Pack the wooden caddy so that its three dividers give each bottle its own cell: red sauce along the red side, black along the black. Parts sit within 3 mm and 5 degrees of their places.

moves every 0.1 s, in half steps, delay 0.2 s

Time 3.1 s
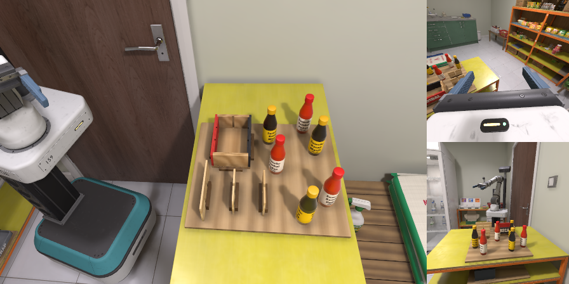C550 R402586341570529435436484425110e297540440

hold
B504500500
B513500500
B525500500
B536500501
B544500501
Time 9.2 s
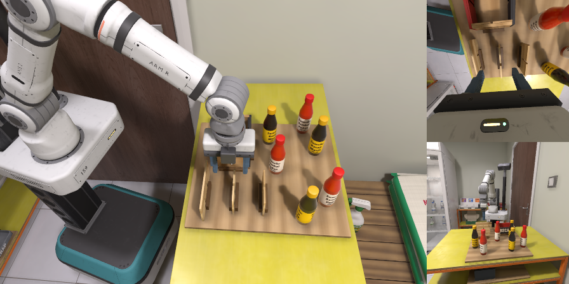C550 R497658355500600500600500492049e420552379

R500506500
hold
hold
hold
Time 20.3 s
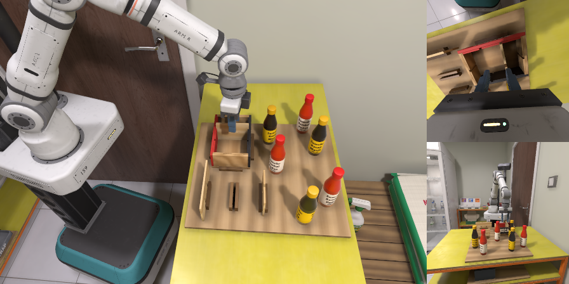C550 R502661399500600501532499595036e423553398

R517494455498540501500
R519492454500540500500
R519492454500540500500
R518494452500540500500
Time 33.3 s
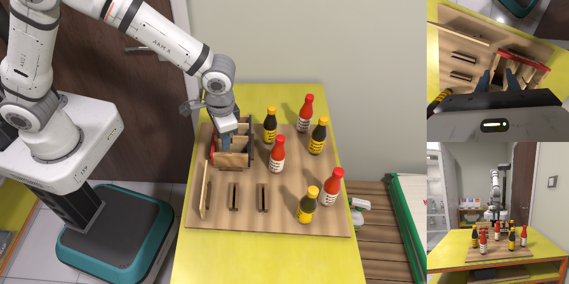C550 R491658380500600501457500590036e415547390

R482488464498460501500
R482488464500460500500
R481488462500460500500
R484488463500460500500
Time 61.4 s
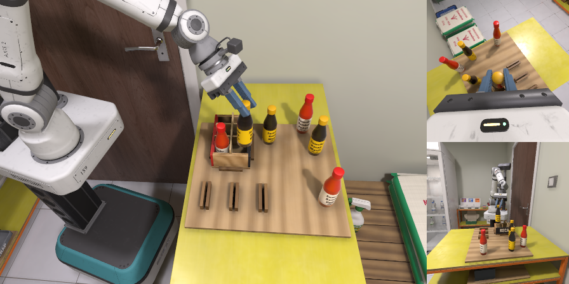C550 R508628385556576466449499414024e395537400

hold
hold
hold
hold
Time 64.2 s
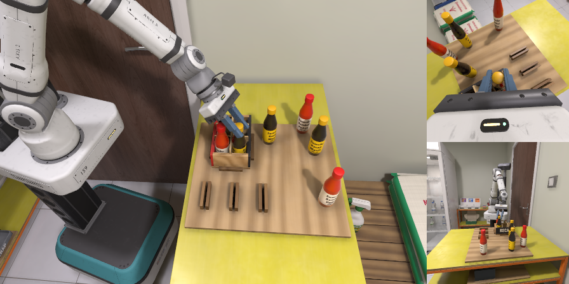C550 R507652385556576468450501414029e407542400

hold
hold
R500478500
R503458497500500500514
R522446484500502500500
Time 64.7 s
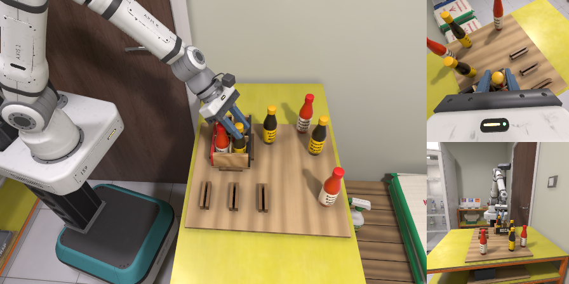C550 R507650385556576468450501413032e407542400

R546450468
R575470452500502500500
R588486442500502500500
R593496438500504500500
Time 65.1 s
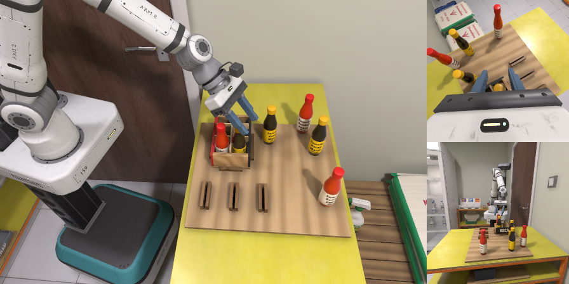C550 R515642380556576467449501414046e407542398

R595498437
R595498435497504499500
R595496435
R593496438500502500500
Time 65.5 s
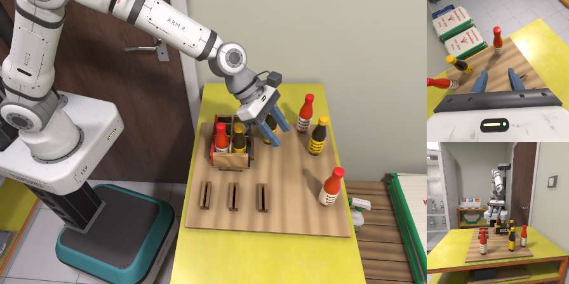C550 R535641367555576466447500415046e421552393

R591496438500502500500
R579500447
R562504459497502499500
R535508478
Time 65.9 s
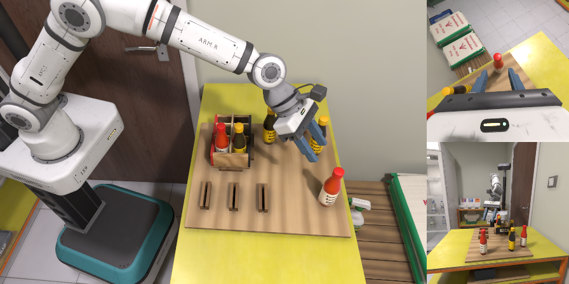C550 R553641355554577465445500416046e435564387

R513512489499502498500
R503508497
hold
hold
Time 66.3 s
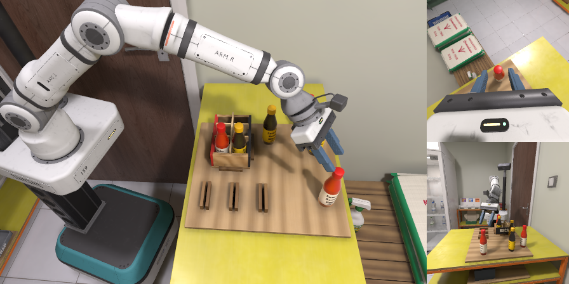C550 R558643352554576464445500417046e439570386

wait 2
R509518495
R517536488
R524550484
R526546483
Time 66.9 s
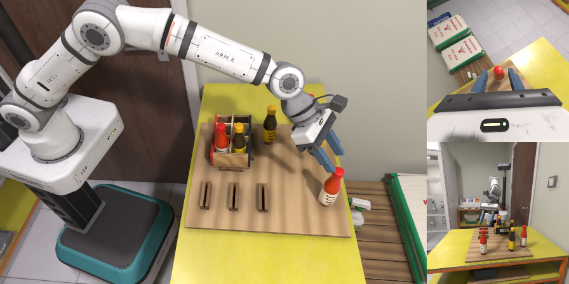C550 R559645351554576464444500417046e441572385

R518534490
R511520494
R506508498
hold
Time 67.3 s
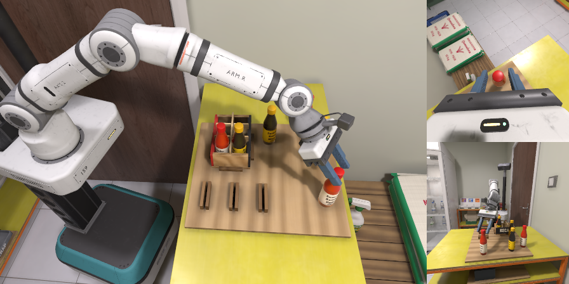C550 R564654348554576464444500417046e445579383

R500500500
R498498501500500500460
R498498501500500500460
R500498500500500500460
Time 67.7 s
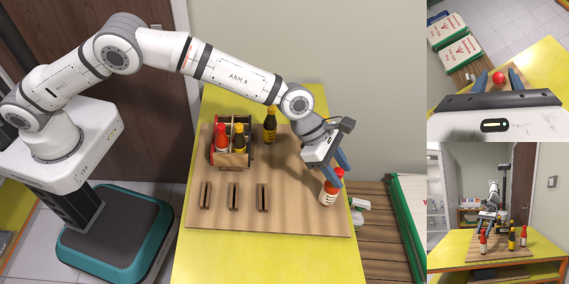C550 R564655348554576464444500417046e445580383

R500498500500500500463
hold
hold
hold
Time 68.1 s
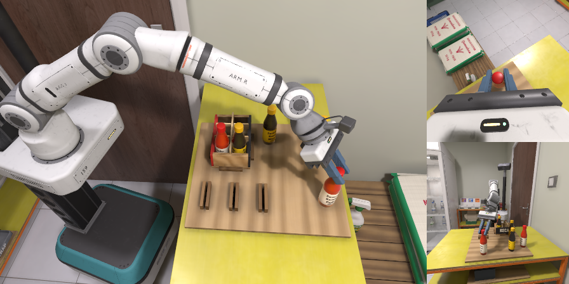C550 R564654348554576464444500417024e445580383

hold
R498480501
R498458501
R497426503
R490408508
R475400521
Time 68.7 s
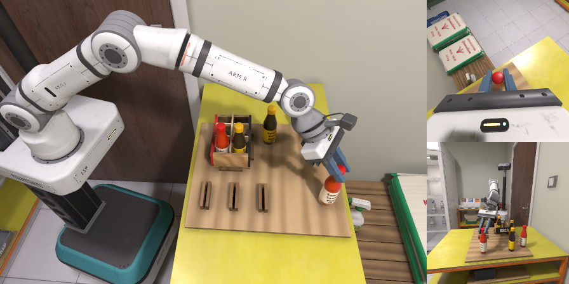C550 R564649348554576464444500417024e444577384

R454408534500498500500
R436426548
R424444557500498500500
R419456560
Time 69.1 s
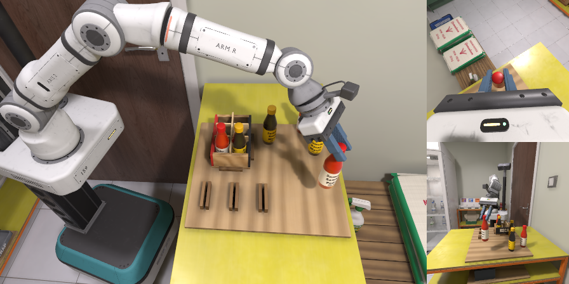C550 R557631353555576464445500416024e434563387

R416460564
R416462564500498500500
R416462564
R416462564
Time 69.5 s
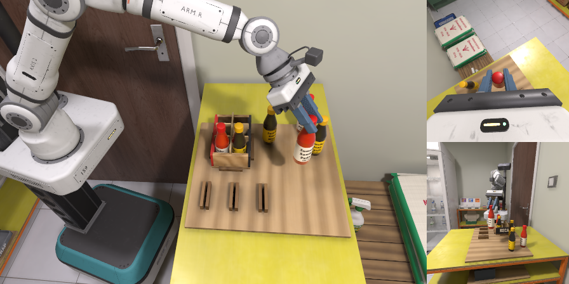C550 R541622365555576465446500416024e417549394

R416462564
R416464565501498502500
R417462563
R416464564
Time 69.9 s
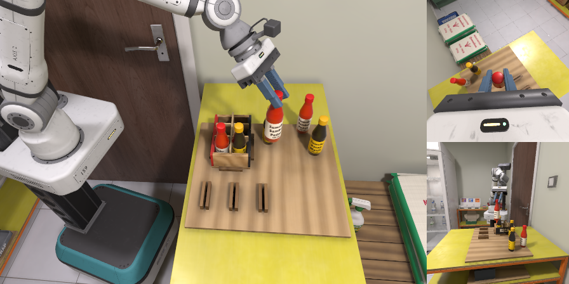C550 R523614378555576465447500415024e400539399

R416468564500498500500
R417488563
R423516559500498500500
R445556543
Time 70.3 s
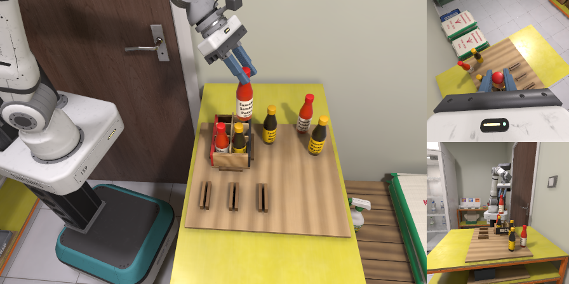C550 R506607391556576466448500414024e384533401

R468584525
R489590510
R497576503
R498548501
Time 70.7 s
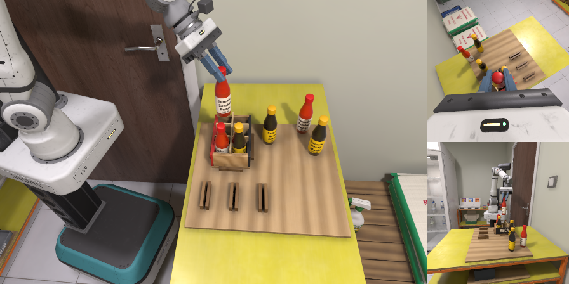C550 R496620399556576466449500414024e383533403

R500530500
R500512500
hold
hold
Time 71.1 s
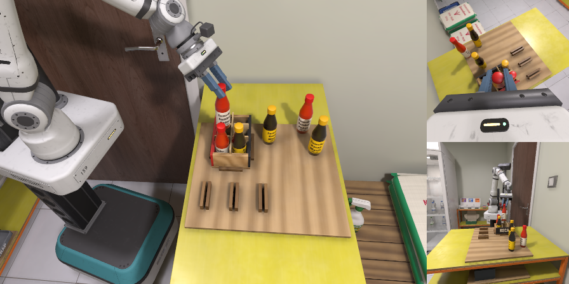C550 R496629399556576466449500414024e386534403

hold
hold
R497506499
R495512497502500499500
R496524499
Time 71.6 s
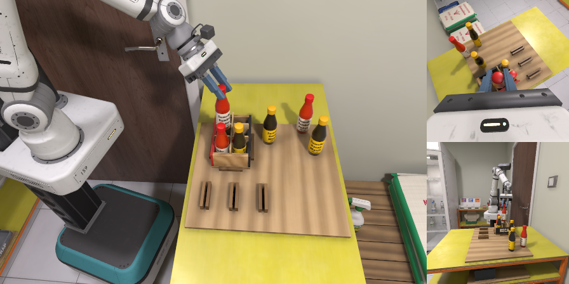C550 R495630399556576466449500414024e387534403

R498532501
R500546500
R500556500
R498562501
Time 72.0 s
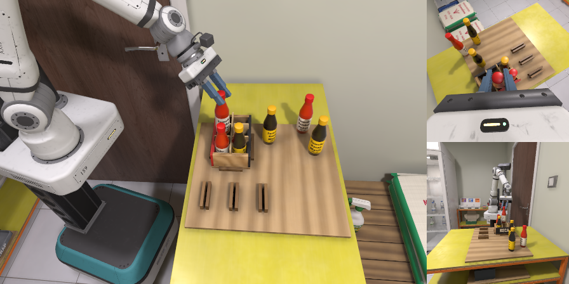C550 R495637399556576467449501414024e390535404

R498558501
R498548501
R498536501
R498522501
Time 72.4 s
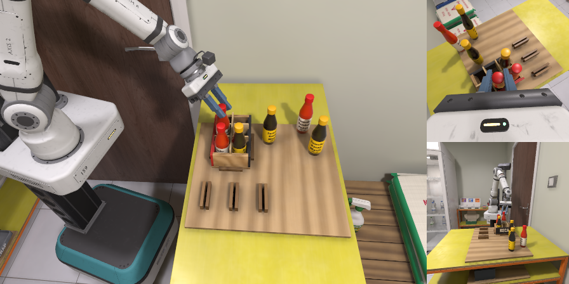C550 R495649399556576467449501414024e398538405

R498514501
hold
hold
hold
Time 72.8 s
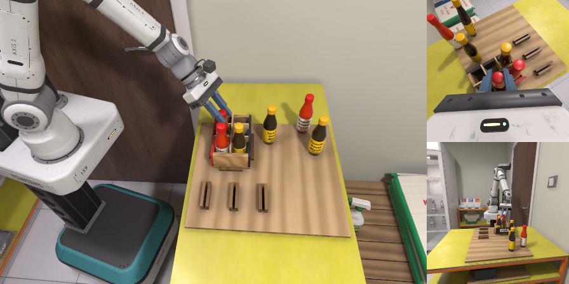C550 R495652399556576467449501414024e400539406

R500502500500500500510
R500502500500500500508
hold
hold
hold
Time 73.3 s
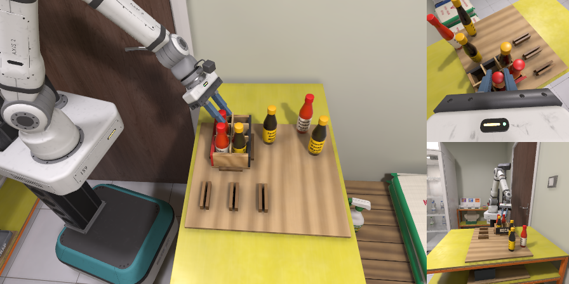C550 R495652399556576467448501414032e400539406

hold
R500482500
R503464501500500500514
R518448505500498500500
R539446510500494500500
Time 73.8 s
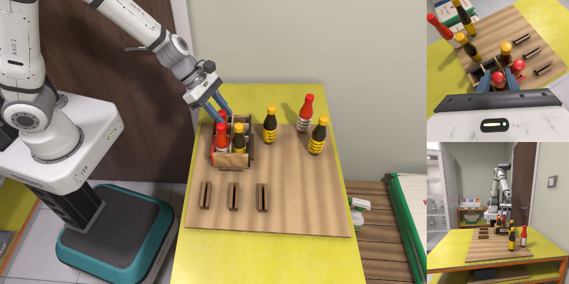C550 R495650399556576467449501414032e398538405

R569462517501492502500
R587482522501490502500
R597496525499488503500
R593498526501488502500
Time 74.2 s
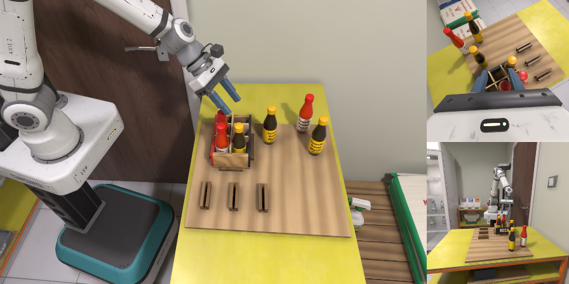C550 R505641402557577470452501412046e401540406

R575500522501490502500
R556504515500492500500
R530508509
R512512504
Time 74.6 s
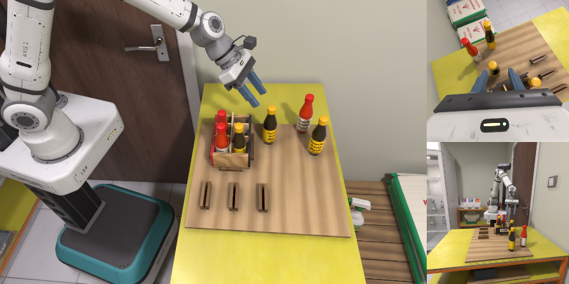C550 R522641406557578474459500409046e412546407

hold
hold
R500500500
hold
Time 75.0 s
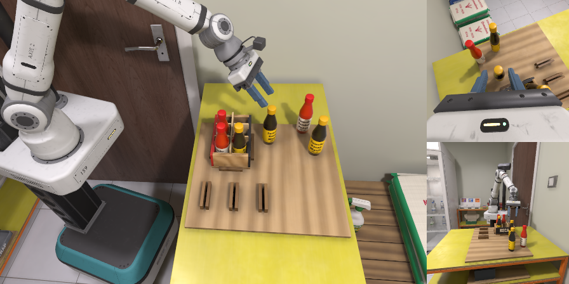C550 R525643407558577474460500408046e414547408

hold
R509518495
R518536490
R525550487
R526546489
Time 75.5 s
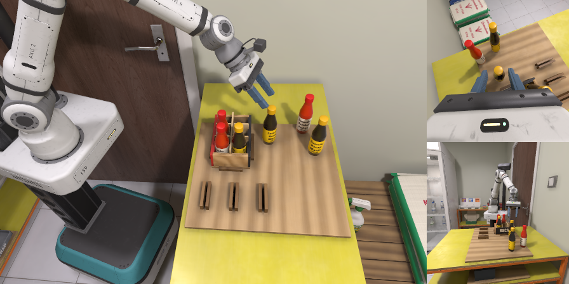C550 R527647406558577474460500408046e417549408

R520534491500498500500
R513522494
hold
hold
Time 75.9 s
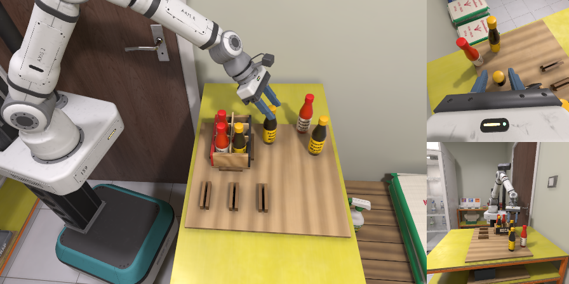C550 R531654405558577475461500408046e423553408

hold
R500500500500500500460
R500500500500500500460
R500500500500500500460
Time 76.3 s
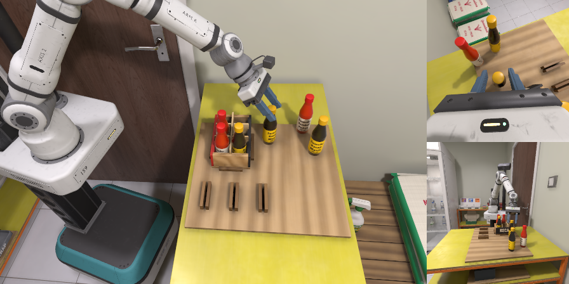C550 R531655404558577475461500408046e423553408

R500498500500500500461
hold
hold
hold
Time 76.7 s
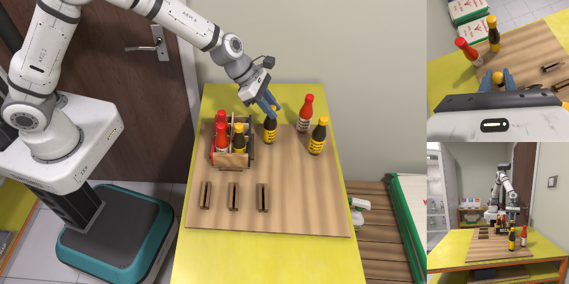C550 R531655404558577475461500408024e423554407

hold
R500482500
R498460501
R493432498
R484414497
R465408490500502500500
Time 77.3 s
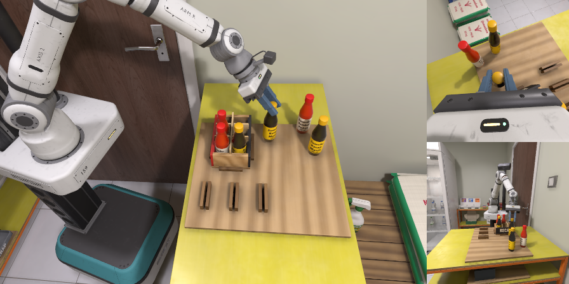C550 R531648404558577475461500408024e420551407

R447412486500504500500
R438416485
R436420483500504500500
R431442483
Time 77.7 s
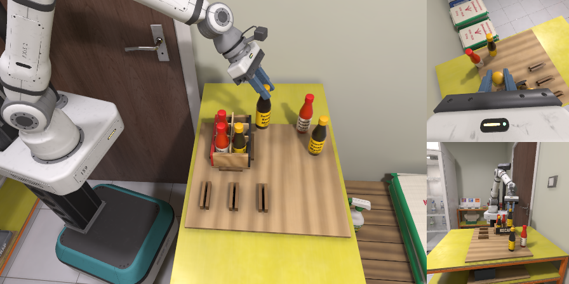C550 R522630402558577474459500409024e406542405

R431472481500504500500
R451510487
R477538493
R495542497
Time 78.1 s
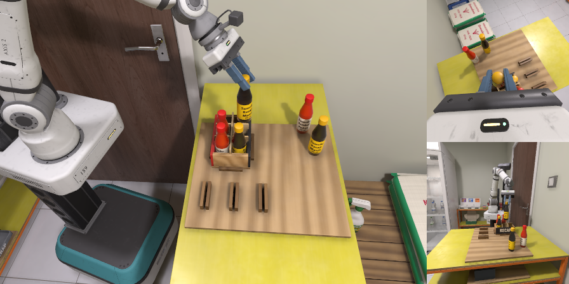C550 R509623398557577473457500410024e393536403

R498528501
R498510501
hold
hold
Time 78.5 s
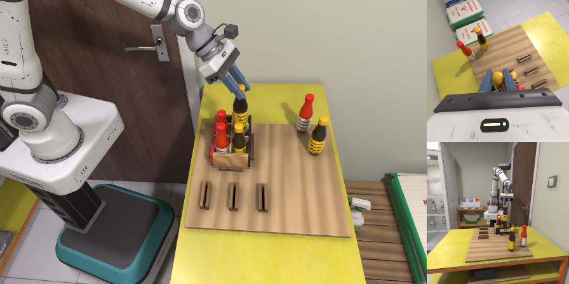C550 R508629398557577473457500410024e395537403

hold
hold
R498506501
R498514501502500499500
R498526501
